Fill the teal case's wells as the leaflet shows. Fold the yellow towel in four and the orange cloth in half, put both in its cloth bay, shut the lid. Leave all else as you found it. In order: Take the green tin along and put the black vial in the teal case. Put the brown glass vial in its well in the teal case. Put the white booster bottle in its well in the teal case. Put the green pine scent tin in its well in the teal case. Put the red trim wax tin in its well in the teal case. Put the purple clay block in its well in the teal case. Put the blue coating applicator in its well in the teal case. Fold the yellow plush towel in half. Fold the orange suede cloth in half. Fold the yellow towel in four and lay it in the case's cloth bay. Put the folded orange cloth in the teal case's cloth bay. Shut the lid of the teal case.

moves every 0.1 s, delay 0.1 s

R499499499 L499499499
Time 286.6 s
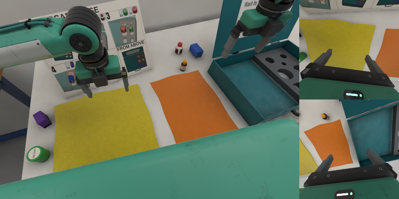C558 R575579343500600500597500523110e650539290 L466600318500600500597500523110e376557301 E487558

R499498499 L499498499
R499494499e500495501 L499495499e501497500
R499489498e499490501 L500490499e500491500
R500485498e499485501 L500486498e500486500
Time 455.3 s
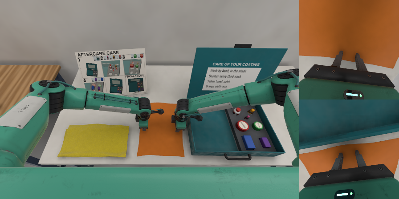C555 R540697337500600500497500400039e611584319 L493698339500600500496500400040e412600322 E500554

R500503499500500500490 L499502499500500500490
R500502499501500500490 L499502499500500500494
R500502499501500500496
hold
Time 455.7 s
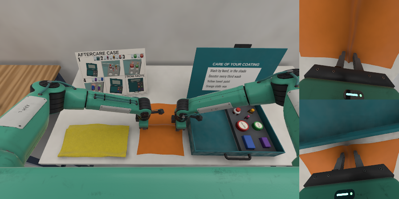C555 R540697337500600500497500400026e611584319 L493698339500600500496500400025e412600322 E500554

hold
R500502499500500500490 L499502500500500500490
R500502499500500500490 L499502500500500500490
R500502499500501500496 L499502499500499500497
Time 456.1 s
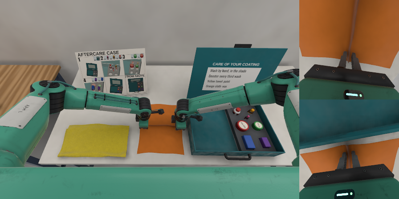C555 R540697337500600500497500400016e611584319 L493698339499600500496500400015e412600322 E500554

hold
hold
R500501499
R500502499500500500494 L499502499500500500494
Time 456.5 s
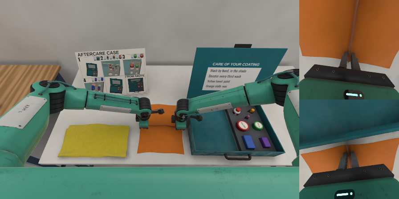C555 R540697337500600500496500400012e611584319 L493698339499600500497500400012e412600322 E500554

R500502499500500500494 L499502499500500500494
R500502499 L499502499500500500495
R500502499500500500495
hold
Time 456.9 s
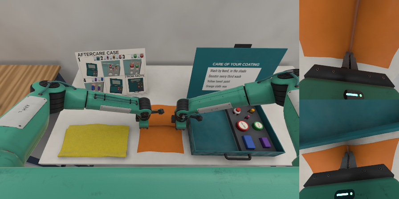C555 R540697337500600500496500400002e611584319 L493698339499600500497500400002e412600322 E500554

hold
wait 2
R500482506 L499483506
R500463513 L499463514
R500453517 L500452518
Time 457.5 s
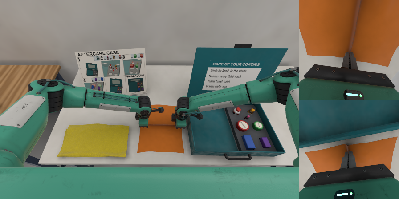C555 R541690340500600500496500400002e613580318 L493691342500600500497500400002e411596323 E500554

R500452516 L500453516e495473509
R500451516 L499452516e496472509
R500453516 L499453515e497474508
R500453517 L500452517e497475507
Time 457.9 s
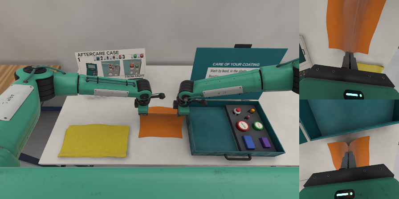C555 R541669347500600500496500400002e616568319 L493671349500600500497500400002e408584326 E500554

R500453517 L500454516e498476506
R500453516 L500453516e499477505
R500456515 L500456515e499478504
R500472509 L499473509e501486503
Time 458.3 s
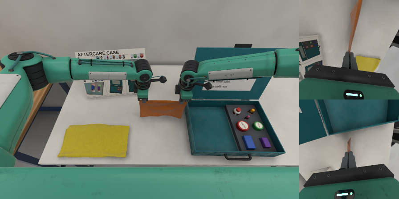C555 R541650354500600500497500400002e618557318 L493651357500600500497500400002e407574328 E500554

L499491503
hold
R499500499
hold
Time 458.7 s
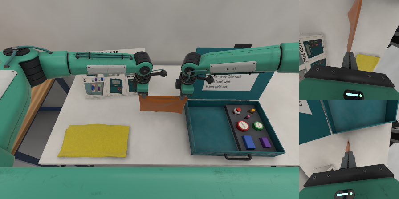C555 R541647355500600499497499400002e618556318 L493649358499600500497500400002e407573329 E500554

hold
R499499498 L499499498
L499499498
R499500498
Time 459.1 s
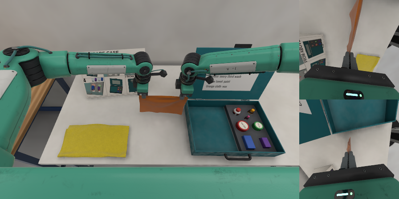C555 R541647355500600499497499400002e618556318 L493649358499600500497500400002e407573329 E500554

hold
R499499499
hold
hold
